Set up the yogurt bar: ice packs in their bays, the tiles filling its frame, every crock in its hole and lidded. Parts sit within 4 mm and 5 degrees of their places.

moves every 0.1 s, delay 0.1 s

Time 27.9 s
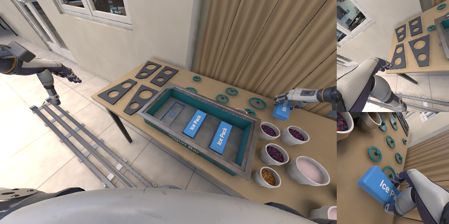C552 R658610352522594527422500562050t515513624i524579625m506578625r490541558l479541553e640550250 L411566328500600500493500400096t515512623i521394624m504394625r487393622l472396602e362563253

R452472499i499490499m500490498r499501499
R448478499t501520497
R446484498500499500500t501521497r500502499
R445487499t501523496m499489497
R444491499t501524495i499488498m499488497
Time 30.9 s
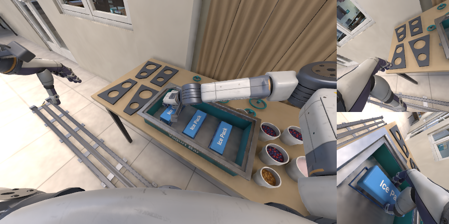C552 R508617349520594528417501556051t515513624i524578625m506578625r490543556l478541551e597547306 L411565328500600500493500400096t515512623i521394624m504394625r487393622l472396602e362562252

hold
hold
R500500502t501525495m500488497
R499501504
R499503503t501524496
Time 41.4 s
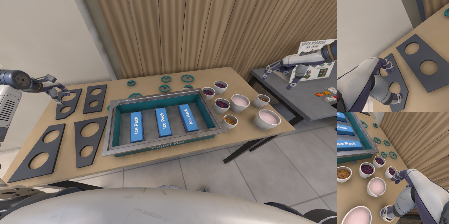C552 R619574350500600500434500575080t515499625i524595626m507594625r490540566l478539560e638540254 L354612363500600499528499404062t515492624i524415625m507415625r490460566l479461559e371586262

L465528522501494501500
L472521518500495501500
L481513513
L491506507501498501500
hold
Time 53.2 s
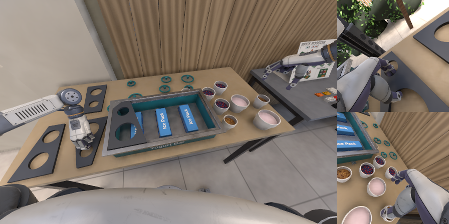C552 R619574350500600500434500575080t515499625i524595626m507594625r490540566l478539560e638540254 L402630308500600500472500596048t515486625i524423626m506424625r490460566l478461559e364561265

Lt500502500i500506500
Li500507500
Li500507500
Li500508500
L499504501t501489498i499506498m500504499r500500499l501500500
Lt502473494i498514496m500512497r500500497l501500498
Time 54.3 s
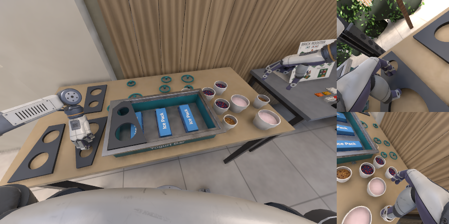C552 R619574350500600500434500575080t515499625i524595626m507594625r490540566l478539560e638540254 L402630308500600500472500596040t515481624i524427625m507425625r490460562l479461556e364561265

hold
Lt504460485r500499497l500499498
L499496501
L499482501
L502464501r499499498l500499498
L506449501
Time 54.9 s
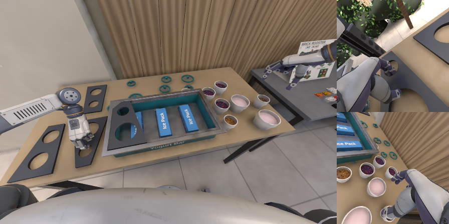C552 R619574350500600500434500575080t515499625i524595626m507594625r490540566l478539560e639540253 L402626308500600500472500596040t515481624i524428625m507426625r491459558l479460553e364559263

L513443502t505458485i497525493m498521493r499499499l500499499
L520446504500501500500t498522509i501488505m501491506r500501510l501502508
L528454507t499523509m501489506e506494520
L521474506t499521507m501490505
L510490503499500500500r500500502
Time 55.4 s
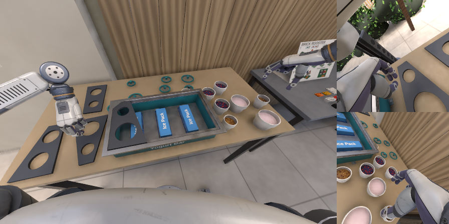C552 R619574350500600500434500575080t515499625i524595626m507594625r490540566l478539560e639540254 L411600310500600501473499596020t515469623i523434625m506434624r490460565l479461559e365556268

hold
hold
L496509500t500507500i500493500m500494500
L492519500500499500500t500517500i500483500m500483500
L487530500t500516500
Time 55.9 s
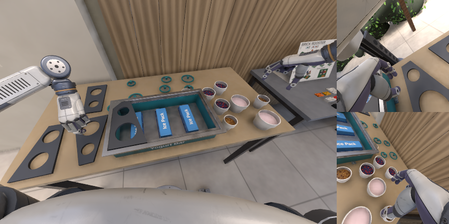C552 R619574350500600500434500575080t515499625i524595626m507594625r490540566l478539560e638540254 L411601310500600500473500596035t515478624i523428626m506428626r490460566l479461559e365556268

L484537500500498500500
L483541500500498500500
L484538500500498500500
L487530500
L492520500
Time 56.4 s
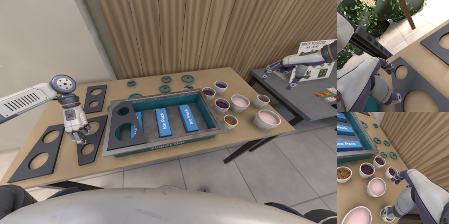C552 R619574350500600500434500575080t515499625i524595626m507594625r490540566l478539560e639540254 L403620310500600500470500595061t515491624i523416626m506415626r490460566l479461559e364559265

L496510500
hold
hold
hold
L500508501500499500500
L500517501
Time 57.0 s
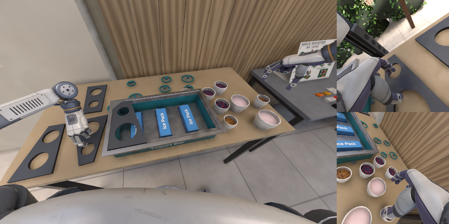C552 R619574350500600500434500575080t515499625i524595626m507594625r490540566l478539560e638540254 L401624311500600500470500595061t515491624i523416626m506415626r490460566l479461559e364560265

L501519501
L501514500
L500507500
hold
Lt500487500i500511500m500512500
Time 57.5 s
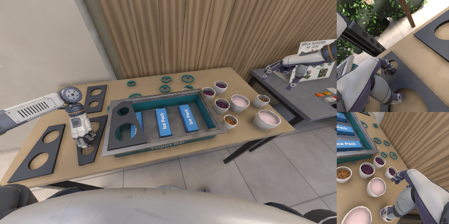C552 R619574350500600500434500575080t515499625i524595626m507594625r490540566l478539560e638540254 L401630311500600500469500595061t515491624i523416626m506416625r490460566l479461559e365562266

hold
Lt500488500i500511500m500512500
Lt500490500m500499500
Lt500502500i500507500
Lt500492499i500506499m500506499
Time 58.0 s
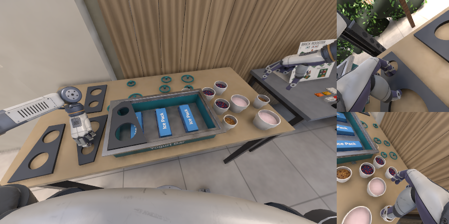C552 R619574350500600500434500575080t515499625i524595626m507594625r490540566l478539560e638540254 L401630311500600500469500595044t515483625i524425626m507423626r490460566l479461559e365562266

Lt502476494i499514496m499515496r500500497l500499498
Lt504461487i498520494m499520493l500500497
Lt504457484i498521494m499520493r500500497
Lt504457484i498522494m499521493r500500497l501500498
Lr500500497l501499498
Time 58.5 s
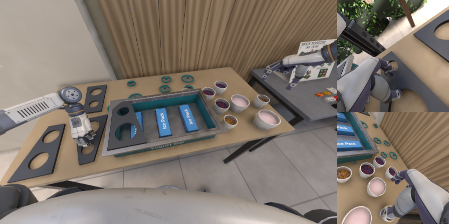C552 R619574350500600500434500575080t515499625i524595626m507594625r490540566l478539560e638540254 L401630311500600500469500595040t515482624i523428625m507427625r490460562l479461556e365562266

Lr500500497l501499498
Lm498521492r500500497l500500498
L500495500t504459485l500500498
L500482500t504460485i498521494m498520493r500499497l500500498
L502464501
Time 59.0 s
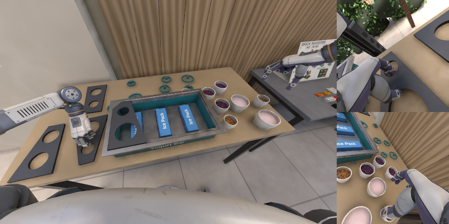C552 R619574350500600500434500575080t515499625i524595626m507594625r490540566l478539560e639540254 L402627311500600500469500595040t515482625i523428625m507427625r490460558l479460553e365561266

L506448501t504461486i499520494m499519493l500499499
L513443502t504462487r500499499
L520445504500501500500i499520495l500499499e502489510
L529452507t503462487r500499499l500499499
L539460509500501500500
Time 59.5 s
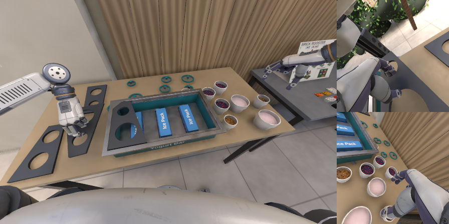C552 R619574350500600500434500575080t515499625i524595626m507594625r490540566l478539560e639540254 L409601313500600500470500595040t515482625i523428626m507427625r490458556l478459551e365556269

L548471510500501500500e516498536
L553482512500501500500t503463488i498519495m499518494r499499500e520499540
L554493512500501500500e522501539
L554500512500501500500e525503539
L553504511500502500500t503464488i499519495
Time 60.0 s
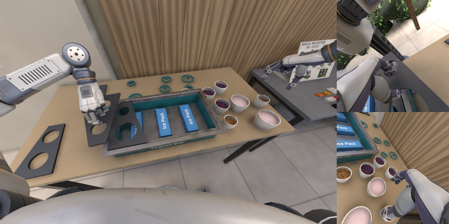C552 R619574350500600500434500575080t515499625i524595626m507594625r490540566l478539560e638540254 L436593318500600500471500596040t515482625i523428626m507427625r490457556l478458551e376556288

L555507512
L556508512501501499500
L556509512501501499500
L556509512e541504533
L555510512501501500500e542503530
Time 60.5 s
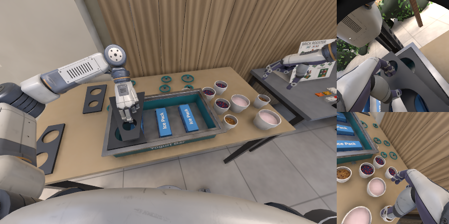C552 R619574350500600500434500575080t515499625i524595626m507594625r490540566l478539560e638540254 L461597324500600500474500596040t515482624i523428626m507427625r490457556l478458551e390559304

L548510510501501500500e538503524
L536510507
L521507504501501499500
L508503502
hold
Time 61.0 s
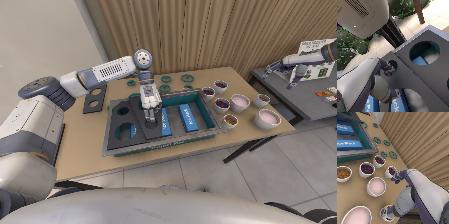C552 R619574350500600500434500575080t515499625i524595626m507594625r490540566l478539560e638540254 L480602327500600500475500597040t515482624i523428626m507427625r490457556l478458551e407562314

hold
hold
L502503499500501500500
L503507499500503500500
L503511499
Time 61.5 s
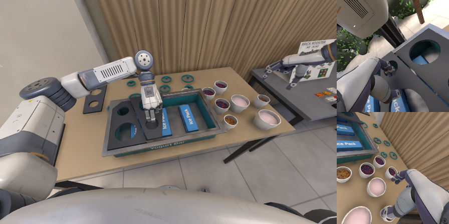C552 R619574350500600500434500575080t515499625i524595626m507594625r490540566l478539560e638540254 L481604327500600500477500597040t515482624i523428626m507427625r490457556l478458551e409563315

L501510500
L499508499
L497504499
L498502499
L499501500
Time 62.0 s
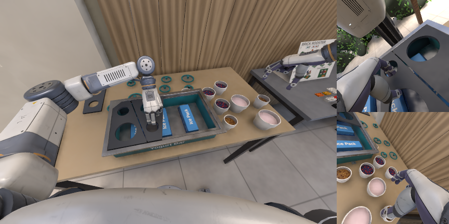C552 R619574350500600500434500575080t515499625i524595626m507594625r490540566l478539560e639540254 L481607327500600500478500598040t515482624i523428626m507427625r490457556l478458551e408565314

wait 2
Lt501472493i500514497m498514496
Lt500490499i500505499m499505499
Lt500501500i500499500m500499500
Lt500503500i500497500m501497500
Lt500504500i500495500m501495500
Lt500509499i500489499m500490499r500501502l500501504
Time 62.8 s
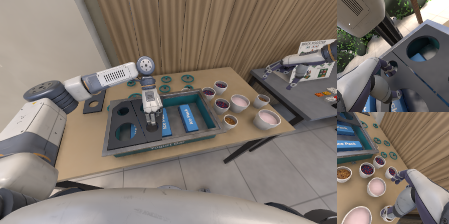C552 R619574350500600500434500575080t515499625i524595626m507594625r490540566l478539560e638540254 L480607327500600500478500598045t515484625i523425626m507424626r490457556l478458551e408565315

Lt500506500i500493500m499493500r500502506l500501503
L500497500t500502500m499498500r500501504l501502506
L500486500t500498500i500501500l501501503
L499472499500498500500t500501500i500498500m500498500r500500502l500500503
L491464498500493500500l500500502e489481497
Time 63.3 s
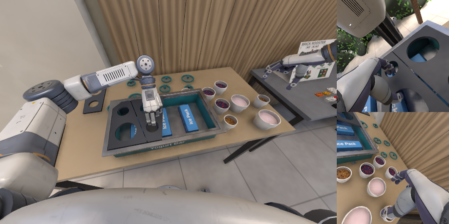C552 R619574350500600500434500575080t515499625i524595626m507594625r490540566l478539560e639540254 L480604327500600500478500597058t515490624i523417625m507417625r490459561l478460556e408563315

L481463496500487500500r500500502
L468472493500478500500r500500502l501500501
L459482491500472500500r500500502l501500501
L454494490499468500500r500500502
L453501489499467500500e446497448
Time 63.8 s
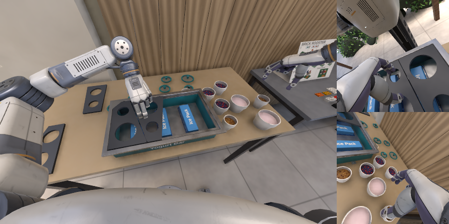C552 R619574350500600500434500575080t515499625i524595626m507594625r490540566l478539560e638540254 L469590325500600501451499587063t515492625i523415626m507415625r490459564l479460559e393557306

L452508489500466500500r500501501e449496441
L453510490500467500500e454496436
L452514489500466500500
L452515489500466500500
L452516489500467500500
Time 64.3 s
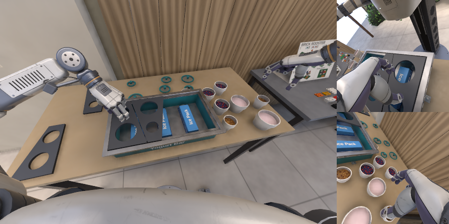C552 R619575350500600500434500575080t515499625i524595626m507594625r490540566l478539560e639541254 L442595319500600500408500538063t515492625i523415626m507415625r490460566l479460559e365555269

L453515490500467500500
L452515490500467500500
L452515490500466500500e494485437
L452516489500466500500e499487439
L452516489500466500500e504486445
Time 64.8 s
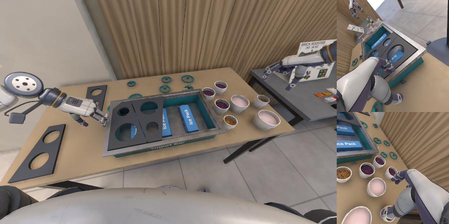C552 R619574350500600500434500575080t515499625i524595626m507594625r490540566l478539560e639540254 L418603314500600500402500480063t515492625i523415626m507415625r490460566l479460559e360548236

L452515490500467501500e506484449
L453515490500467501500
L453515490501467500500
L452516489500466500500
L452516489500467501500
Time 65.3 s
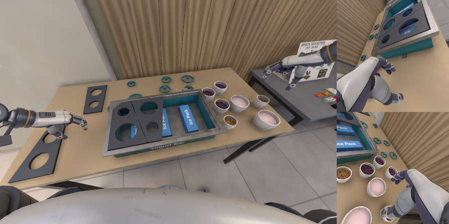C552 R619575350500600500434500575080t515499625i524595626m507594625r490540566l478539560e639541254 L393611308500600500430500428063t515492625i523415626m507415625r490460566l479460559e364541214

L452516490500466501500
L452516489500466500500
L452515489500467500500
L452515489500467501500
L455515490500468501500
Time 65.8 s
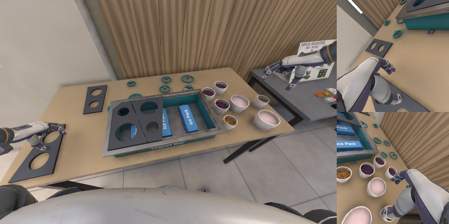C552 R619575350500600500434500575080t515499625i524595626m507594625r490540566l478539560e639541254 L368619303500600500483500401063t515492625i523415626m507415625r490460566l479460559e368532208

L463512492500474501500
L474509495500481500500
L486504498500490500500
hold
hold
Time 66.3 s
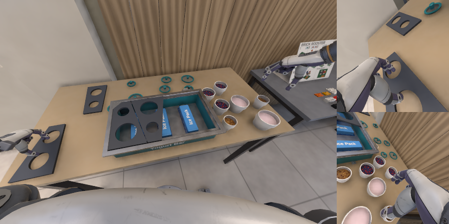C552 R619575350500600500434500575080t515499625i524595626m507594625r490540566l478539560e639540254 L354624300500600500518500402063t515492625i523415626m507415625r490460566l479460559e368525213

hold
L500510500
L500518501501500500500
L500520501
L500515501
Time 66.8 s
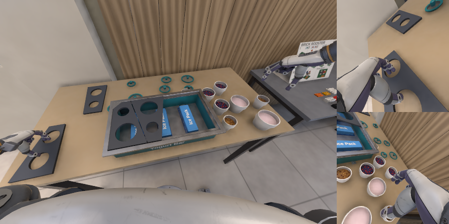C552 R619575350500600500434500575080t515499625i524595626m507594625r490540566l478539560e638541254 L354628300500600501518501402063t515492625i523415626m507415625r490460566l479460559e367527215

L500508500
Lm499500500
Lt500488500i500511500m499512500
Lm500512500
L499503499t501488500i500511500m500512500
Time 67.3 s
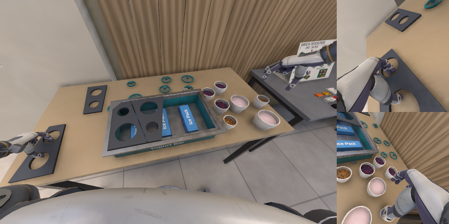C552 R619575350500600500434500575080t515499625i524595626m507594625r490540566l478539560e638541254 L354631301500600501518501402055t514490625i523421626m506421625r490460566l479460559e366528216

Lt501489500i500501500
Lt501489500m500499500
Lt501494499i500505499m500504499
Lt502478495i499514497m500512496r500500498l500500498
Lt504464489i498521495m499520493r500500497
